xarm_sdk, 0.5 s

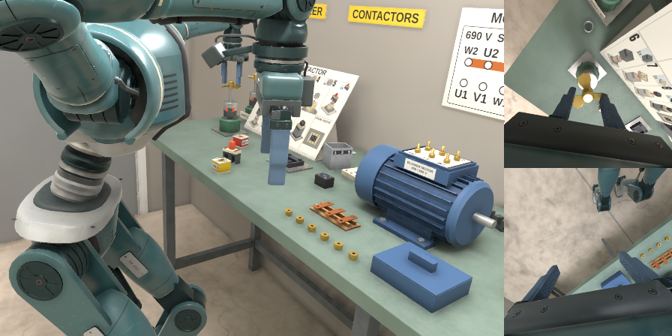R 301 -311 1066, 0 0 -100, 0 100 0, 110. L 260 717 993, 1 -1 -100, 90 -44 1, 45. Base. Camera 232 -865 1264, 7 93 -36, 100 -6 5
right.set_servo_cartesian([301.2, -311.3, 1065.6, 180.0, 0.0, 180.0])
right.set_gripper_position(850)
left.set_servo_cartesian([260.0, 717.3, 992.6, 179.4, 0.2, 63.6])
left.set_gripper_position(346)
base.move(0.0, 0.0, 0.0)

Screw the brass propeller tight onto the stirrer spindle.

left.set_servo_cartesian([250.5, 700.2, 1034.4, 179.6, 0.1, 66.6])
